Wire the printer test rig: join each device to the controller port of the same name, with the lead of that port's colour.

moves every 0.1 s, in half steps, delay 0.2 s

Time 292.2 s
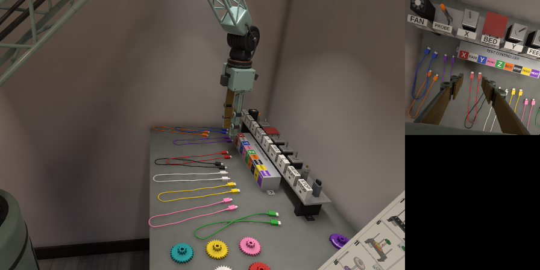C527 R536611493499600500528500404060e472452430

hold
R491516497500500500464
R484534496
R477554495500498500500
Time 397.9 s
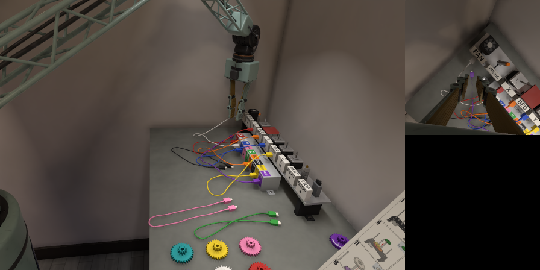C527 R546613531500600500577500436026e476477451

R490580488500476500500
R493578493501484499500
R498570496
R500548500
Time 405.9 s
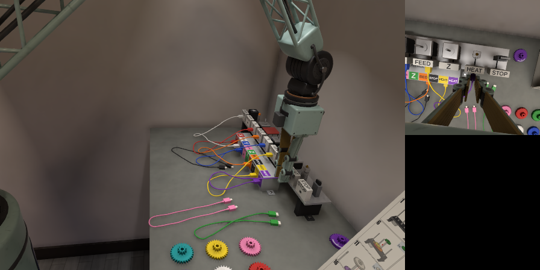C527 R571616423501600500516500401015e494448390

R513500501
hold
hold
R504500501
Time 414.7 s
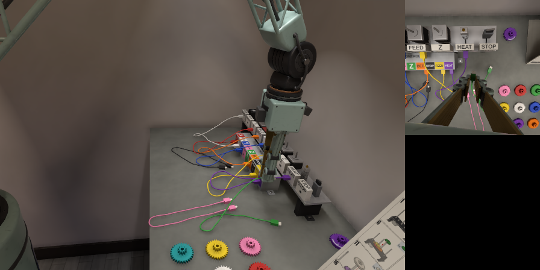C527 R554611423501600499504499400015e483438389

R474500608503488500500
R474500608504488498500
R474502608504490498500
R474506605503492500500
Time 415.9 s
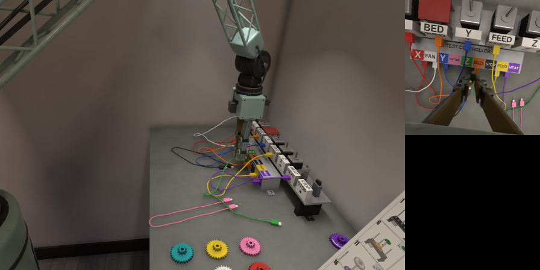C527 R544627465502600500516500401015e482453419

R496500527
R495504531
R498514523
R502522513
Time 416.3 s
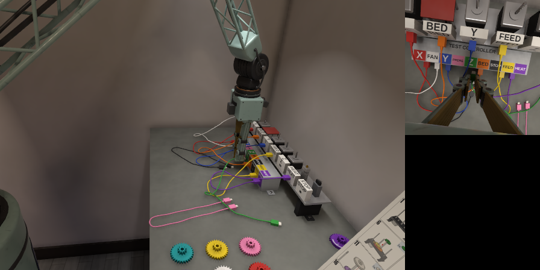C527 R543629471502600500516499401015e482454422

R509516505
R510506504
R507500501
R503500500
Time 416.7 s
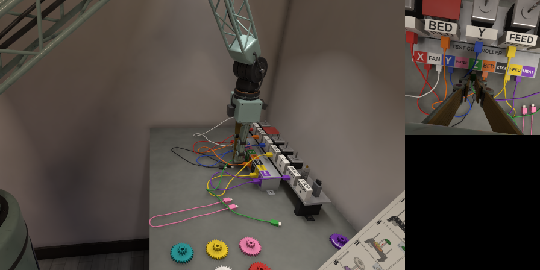C527 R545631472502600500516500401015e483457424

hold
hold
R503500500
R506500500
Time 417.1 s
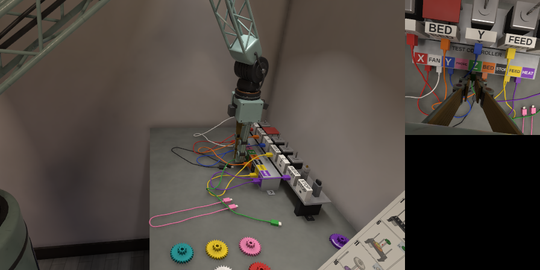C527 R545631472502600500516500401015e483457423

R507500501
R510500501
R511500503
R516500504
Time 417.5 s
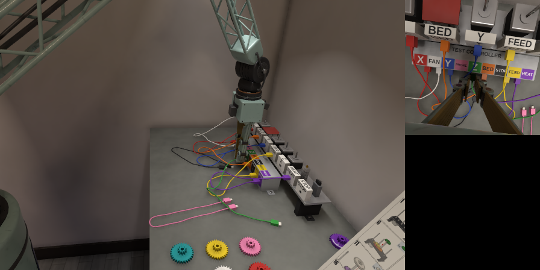C527 R546631472502600500516500401015e484458423

R518500504
R520500502
R517500502
hold
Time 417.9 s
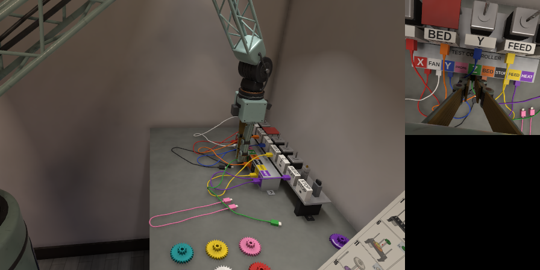C527 R548631472500600500517500401015e485459424

hold
R504502501
R497502500
R496500499
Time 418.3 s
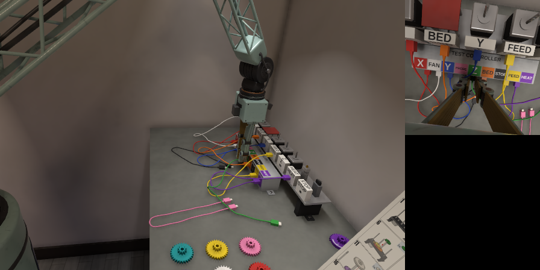C527 R548631472501600500517500401015e485459424

hold
R499500499
hold
R499500499500500500510
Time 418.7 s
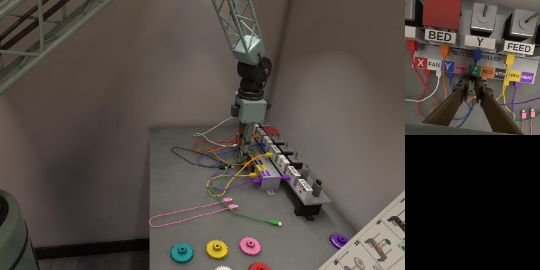C527 R548631472502600500516500401015e485458423

R499500499500500500508
hold
R500500500
hold
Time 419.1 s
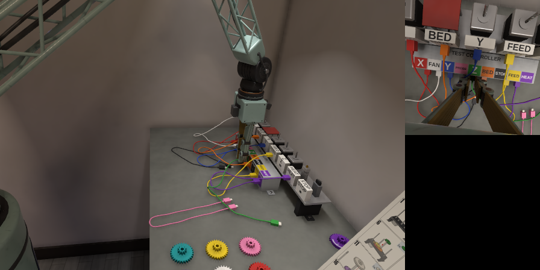C527 R548631472502600500517500401023e485458423

hold
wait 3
R500484500
R501470496500500500503
R502462474
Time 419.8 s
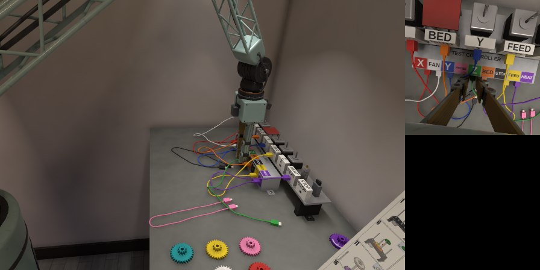C527 R548631472502600500516500401023e484458423

R506464453
R506440453500502503500
R503418462500506503500
R510426443499512501500
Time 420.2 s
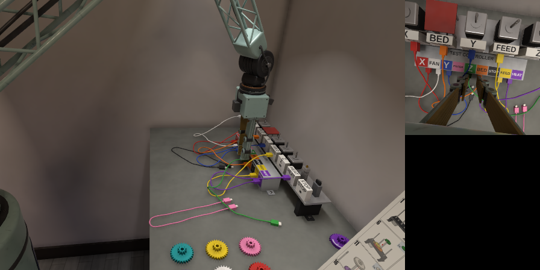C527 R549624466502600501516500401026e482451416

R519458413499518501500
R527486393499524501500
R527496388499528501500
R528500389497530503500
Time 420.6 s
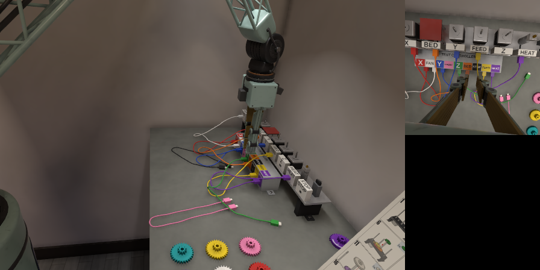C527 R552611449502600501504501400026e480442404

R528502389497530503500
R528500389499530501500
R527500388497528500500
R528504389497526500500
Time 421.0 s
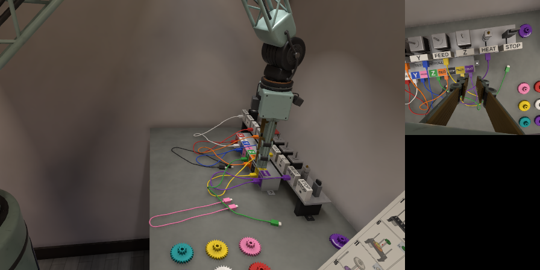C527 R558611427501600502483502401026e485440391

R527510393496524502500
R524518399496520502500
R522524413497516500500
R514522439
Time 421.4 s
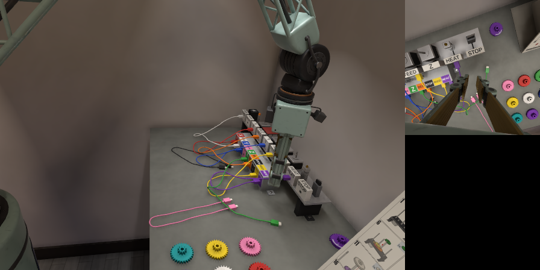C527 R564613404500600501466501406026e489440379

R509514462
R505506483496500499500
R504502493
hold
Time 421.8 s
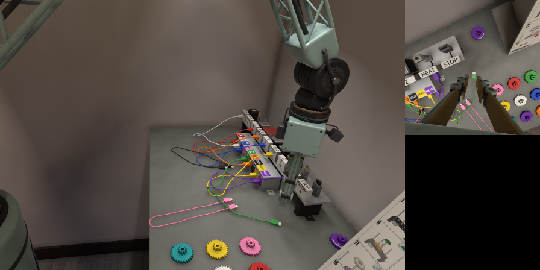C527 R566616395500600501463501407026e492441374

hold
R500500500
hold
R497502500
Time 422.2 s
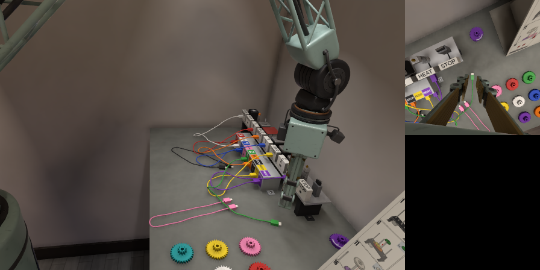C527 R566616395500600500463500407026e492441374

R489516503500494500500
R478536506500486500500
R472558506500478500500
R475568506500478500500
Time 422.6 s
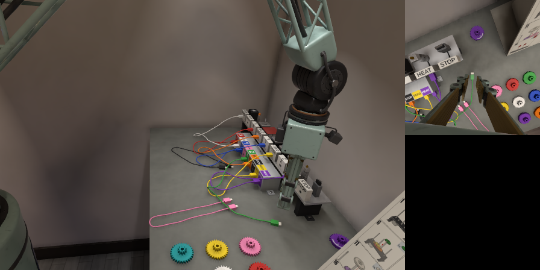C527 R564619395500600500467500406026e493442375

R486568503500486500500
R494560500
R499544499
R501528499
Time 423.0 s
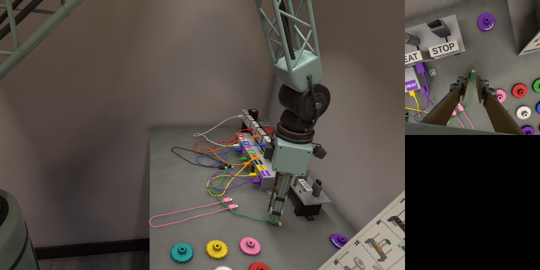C527 R561634396500600500477500403026e499449378

R500512500
hold
hold
R500498500500500500474
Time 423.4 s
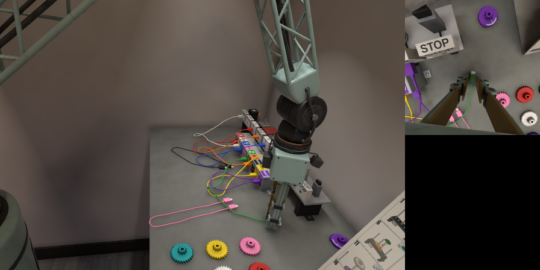C527 R561637396500600500477500403026e501452379

hold
hold
hold
hold
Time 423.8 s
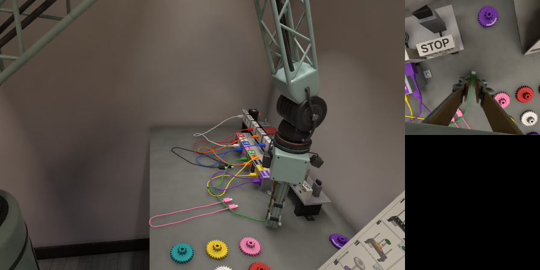C527 R561637396500600500477500403015e501451379

hold
R500476500500498500500
R500448500500496500500
R499420501500492500500
R500410508500486500500
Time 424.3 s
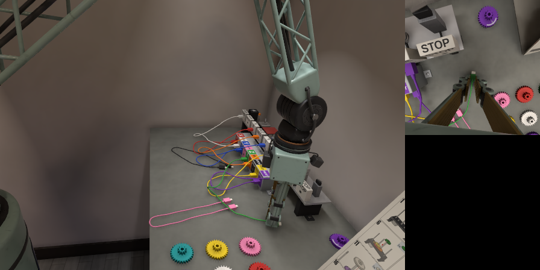C527 R561634396500600500478500402015e499448378

R498410531499480501500
R499420557500476500500
R498452584500474500500
R495480601500472500500
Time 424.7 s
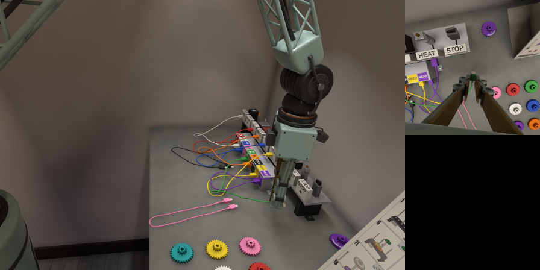C527 R561616400501600500489500401015e488438378

R497498610500472500500
R497504610500474500500
R505512602503480500500
R514522593504486498500
